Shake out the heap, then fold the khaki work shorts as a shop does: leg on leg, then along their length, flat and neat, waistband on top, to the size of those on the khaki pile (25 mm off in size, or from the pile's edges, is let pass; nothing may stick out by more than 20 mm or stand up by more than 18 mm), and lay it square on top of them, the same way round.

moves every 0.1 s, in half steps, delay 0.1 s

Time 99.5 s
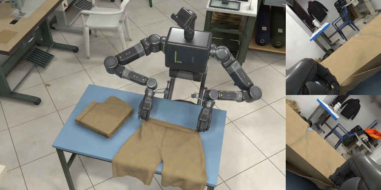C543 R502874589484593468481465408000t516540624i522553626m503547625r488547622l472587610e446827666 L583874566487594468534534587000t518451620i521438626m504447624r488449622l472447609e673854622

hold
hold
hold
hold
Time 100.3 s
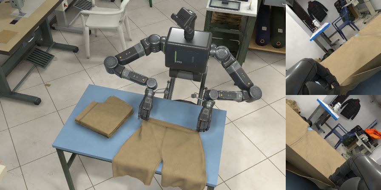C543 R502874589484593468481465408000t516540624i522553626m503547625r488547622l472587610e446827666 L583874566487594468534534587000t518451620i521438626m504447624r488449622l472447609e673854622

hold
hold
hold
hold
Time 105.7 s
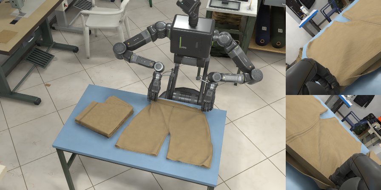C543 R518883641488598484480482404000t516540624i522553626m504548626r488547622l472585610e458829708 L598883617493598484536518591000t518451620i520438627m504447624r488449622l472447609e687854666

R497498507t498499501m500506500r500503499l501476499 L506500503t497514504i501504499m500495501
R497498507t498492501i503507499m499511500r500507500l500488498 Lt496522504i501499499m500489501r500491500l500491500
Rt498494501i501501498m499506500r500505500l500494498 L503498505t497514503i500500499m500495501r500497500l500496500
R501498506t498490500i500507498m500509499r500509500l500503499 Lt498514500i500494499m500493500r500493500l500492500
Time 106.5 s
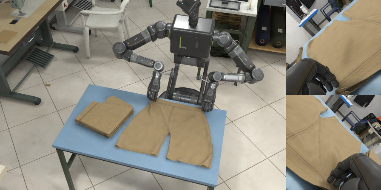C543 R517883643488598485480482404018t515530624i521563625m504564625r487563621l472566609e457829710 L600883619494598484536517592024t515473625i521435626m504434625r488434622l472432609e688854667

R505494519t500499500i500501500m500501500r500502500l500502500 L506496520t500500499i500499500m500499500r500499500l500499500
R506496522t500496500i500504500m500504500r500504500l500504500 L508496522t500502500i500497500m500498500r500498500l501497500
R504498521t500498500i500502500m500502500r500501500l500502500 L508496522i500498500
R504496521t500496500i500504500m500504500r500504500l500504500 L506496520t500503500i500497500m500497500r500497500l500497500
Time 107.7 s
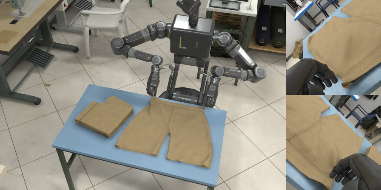C543 R517874650495600495480494402042t515518624i521576625m504576625r487576621l472578610e454823714 L604874624498600494536506593043t515482624i521425626m504424626r488424622l472422609e690849664

R484438499509496494500r500503500e488458518 L505438493509510496500l500497500
R482438499505494497500i500503500e488460522 L502438488505516497500
R476438498500494498500 L501438486502520498500m500499500
R472440495500494500500 L500440480500520500500
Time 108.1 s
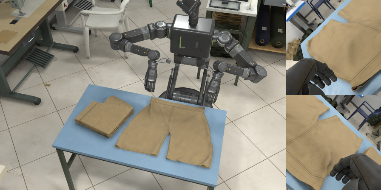C543 R514862650500600501483501401049t514515624i521579625m504580625r487580621l473582610e452815717 L605862623500600500544500590050t514485624i521421626m504420626r488420622l472418609e688843658

R469438492500494500500 L499440475500520502500
R467436490500492500500 L497438471500522502500
R465438489500492500500 L496438467500522500500
R461440489500494500500 L495440464500520500500
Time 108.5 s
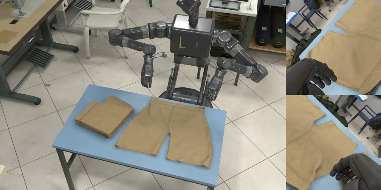C543 R508850648500600501488501401050t514515624i521579625m504580625r487580621l473582610e450810723 L605850617500600500557500582050t514485624i521421626m504420626r488420622l472418609e687838654

R460442486500494500500 L493440462500518500500
R460442486500494500500 L491442462500518500500
R462444487500494500500 L491444462498516500500
R462446487500494500500 L491448462498516500500
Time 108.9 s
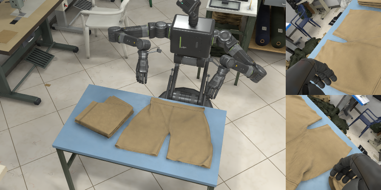C543 R499838645500600501492501400050t514515624i521579625m504580625r487580621l473582610e449806726 L603839609500600501567499574050t514485624i521421626m504420626r488420622l472418609e683833648

R462450487 L493450464500514500500
R464454487500496500500 L490454466500514500500
R466456487498496500500e499486506 L490456466500512502500
R470458488498496500500 L492460468500512500500
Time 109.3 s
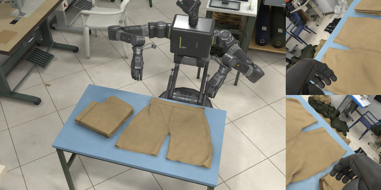C543 R492829642500600501496501400050t514515624i521579625m504580625r487580621l473582610e449804728 L601829602500600500574499567050t514485624i521421626m504420626r488420622l472418609e676828643

R473464491 L495464475500510500500
R485476495500498502500 L497476485
R494490499
hold
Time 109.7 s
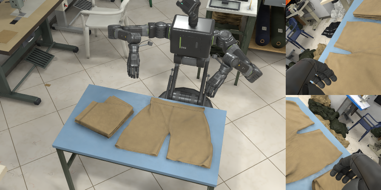C543 R487823640500600500498500400050t514515624i521579625m504580625r487580621l473582610e449802728 L599823597500600501578499563050t514485624i521421626m504420626r488420622l472418609e671824639

R502498502500500500500
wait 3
R504498501 L500498500
hold
hold
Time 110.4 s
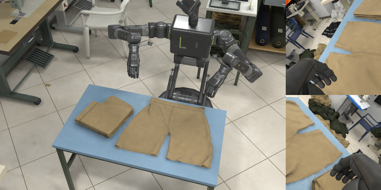C543 R487823640500600500498500400050t514515624i521579625m504580625r487580621l473582610e449802728 L599823597500600501578499563050t514485624i521421626m504420626r488420622l472418609e671824639

R502498500
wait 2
R506504503500494500500 L503504493m500501500
R514510503500488500500i500499500m500499500r500499500 L503510482500502500500r500501500
R518516503500484500500 L505516474
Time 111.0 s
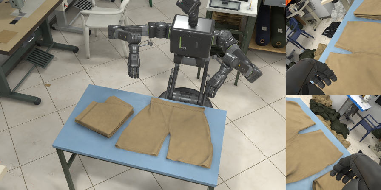C543 R488824640500600501500501400050t514515624i521579625m504580625r487580621l473582610e449802727 L600824596500600501578499563050t514485624i521421626m504421626r488420622l472418609e671824639

R522518504500482500500t501500500l500499500 L504518470t501499500i500501500l500501500
R524520504500480500500 L507522465498502500500
R526522505500478500500t500501500r500499500 L507522463m500501500r500501500
R528524505500476500500t500501500i500499500m500499500 L508524459500502502500t500499500
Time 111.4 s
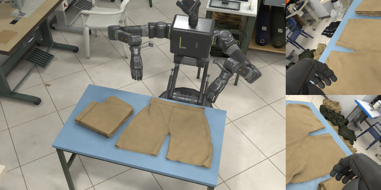C543 R492828640500600501513501401049t515515624i521578625m504579625r487579621l473581610e449804728 L600828589501600500579499562049t515485624i521422626m504421626r488421622l472419609e670826639

R528526505498474500500l500499500 L506526456500502502500i500501500l500501500
R530528504498472500500t500505500i500497500m500498500 L507528454500504500500t500499500m500501500
R530528504500472500500t500501500i500499500r500499500 L507528452498504500500r500501500
R531528506500472500500t500504500i500497500 L507528452t500499500
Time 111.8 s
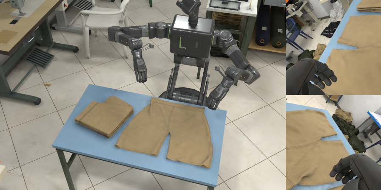C543 R498834641500600500531500405045t515517624i521577625m504577625r487578621l472580610e449806728 L601834580500600501580499560047t515484624i521422626m504422626r488422622l472420609e668827638

R531530506500472500500t500499500i500499500r500499500l500499500 L507528452498502500500i500501500r500501500l500501500
R531528506500472500500i501500500r500499500 L507528454t500499500m500501500r500501500
R532528504500472498500t500499500i500501500m500499500r500499500l500499500 L507526454500502502500r500501500
R530526504500474498500e502506488 L508526457500502502500t500499500i500501500
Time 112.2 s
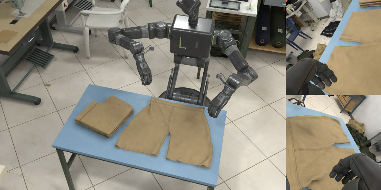C543 R504840642500600500549501413044t515517624i521576625m504577625r487577621l472579610e449808726 L602840570500600500581500559045t515483624i521423626m504423626r488423622l472421609e664828637

R526524505500476500500t500501500i500499500r500499500l500499500 L507522461498504502500r500501500l500501500
R524520504498478500500i500499500 L505520464t500499500m500501500
R522520504500480500500 L504518468498502500500
R520518504500484500500 L503516472
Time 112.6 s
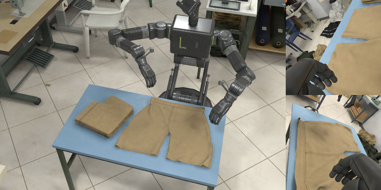C543 R509845642500600500563500422043t515518624i521575625m504576625r487576622l472578610e450810724 L603845562499600500582501557044t515483624i521424626m504424626r488424622l472422609e660827636

R516514503500486500500 L504514476
R509508504 L503508486
hold
R502498502
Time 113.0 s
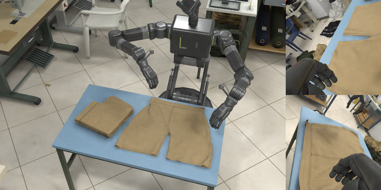C543 R511848642500600500569500427042t515518624i521575625m504576625r487576622l472578610e450811722 L604848557500600500582500557043t515482624i521424626m504424625r488424622l472422609e657826634

hold
hold
R502498500500498500500 L502498502
R504498501 B501500499
R508496501 B502499497
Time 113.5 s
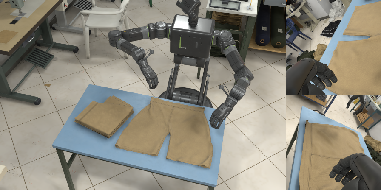C543 R511848642500600500569500428042t515518624i521575625m504576625r487576622l472578610e450811722 L604848557500600500582501557043t515482624i521424626m504424625r488424622l472422609e657826634

R512498500500498500500 B502499495
R514498501 B503499494
R518498501500496500500 B504498492
R522496500500496500500 B505498491
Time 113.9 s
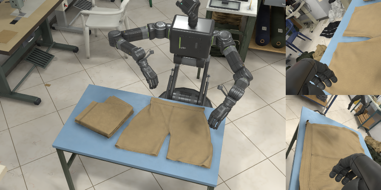C543 R511848642500600500569500428042t515518624i521575625m504576625r487576622l472578610e450812721 L601848556500600500583500556043t515482624i521424626m504424625r488424622l472422609e655826633

R523498498500496500500 B506498489
R527498499500496500500 B506497488
R531498500500494500500 B507497486
R534498502498494500500 B508497485
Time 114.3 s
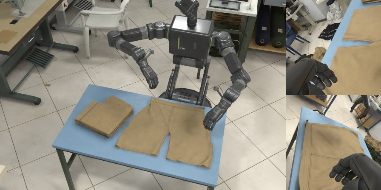C543 R511848642500600501569500427042t515518624i521575625m504576625r487576622l472578610e448812720 L594848554500600500585501553043t515482624i521424626m504424625r488424622l472422609e650826629

R536498501498492500500 B508496484
R539498499500492500500 B508496483
R541498500500492500500e510494469 B509496482
R543498498500492500500 B510496481
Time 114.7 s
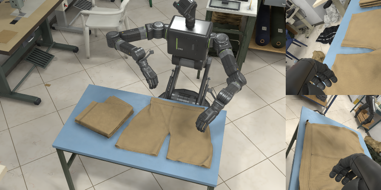C543 R511848643500600500569500428042t515518624i521575625m504576625r487576622l472578610e446812719 L582848551500600500587500549043t515482624i521424626m504424625r488424622l472422609e642826623

R547498499500492500500 B511495480
R547498499500492500500 B511495478
R547498499500490500500 B511495478
R551498499500490500500 B512495477
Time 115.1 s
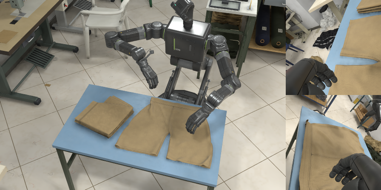C543 R511848642500600500569500427042t515518624i521575625m504576625r487576622l472578610e444811718 L567848548500600500590500544043t515482624i521424626m504424625r488424622l472422609e631826616

R553498500500490500500 B512495477
R553498498500490500500 B512495476
R553498498500490500500 B512495476
R555496500498490500500 B513494475
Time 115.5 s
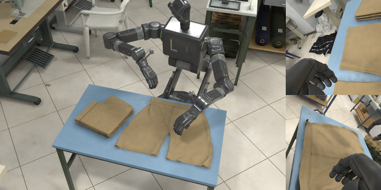C543 R511848642500600501569501427042t515518624i521575625m504576625r487576622l472578610e441812715 L550848546500600500593500537043t515482624i521424626m504424625r488424622l472422609e619826609

R553498500498490500500 B513494476
R555498498500490498500e516494458 B513495476
R555498498500490500500 B512495475
R557498499500490500500 B512494475
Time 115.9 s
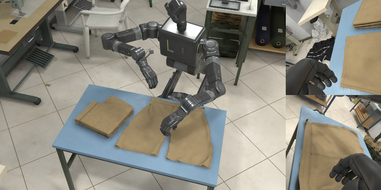C543 R511848642500600500569500427042t515518624i521575625m504576625r487576622l472578610e439811713 L532848544500600500595500530043t515482624i521424626m504424625r488424622l472422609e605826602

R555498500500488500500 B513494475
R553498500500488500500 B513495476
R551498497500490500500 B512495476
R551498497500490500500 B512495477
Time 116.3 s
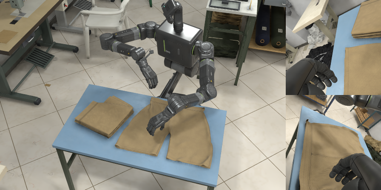C543 R511848642500600500569501427042t515518624i521575625m504576625r487576622l472578610e436811711 L514848544500600500597501523043t515482624i521424626m504424625r488424622l472422609e591826597

R551498499498490500500 B512495477
R549498499498492500500 B511495478
R547498499500492498500 B510495479
R545496500500492498500 B510495480
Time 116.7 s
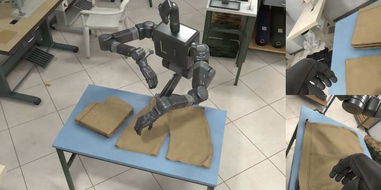C543 R511848642500600500568500427042t515518624i521575625m504576625r487576622l472578610e434811709 L497848546499600500599501516043t515482624i521424626m504424625r488424622l472422609e577826593

R543498500500492500500 B510496480
R541498500500492500500 B510496481
R539498499500492500500 B509496483
R536498501498492500500 B508496484
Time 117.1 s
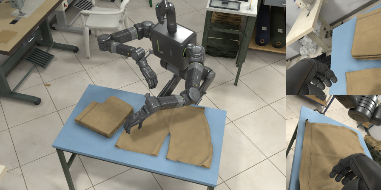C543 R510848642500600501568501427042t515518624i521575625m504576625r487576622l472578610e433810707 L482848548500600500599501510043t515482624i521424626m504424625r488424622l472422609e566827590

R532498502498494500500e512494480 B508497485
R530498502500494500500 B507497486
R527498499500496500500 B506497488
R524500501500496500500 B505498490
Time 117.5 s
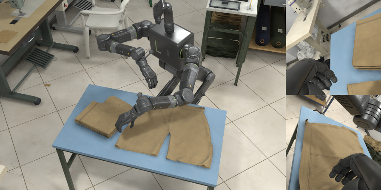C543 R510848642500600500568500427042t515518624i521575625m504576625r487576622l472578610e432809707 L471848550499600500600501506043t515482624i521424626m504424625r488424622l472422609e556826588

R522498502498496500500 B505498491
R518498501500496500500 B504498492
R514498503 B503499494
R510498502500498500500 B503499495
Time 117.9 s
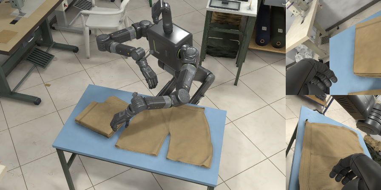C543 R510848642500600500568500427042t515518624i521575625m504576625r487576622l472578610e431809706 L465848552499600500600501503043t515482624i521424626m504424625r488424622l472422609e551826588

R508498501
hold
R502498502
hold
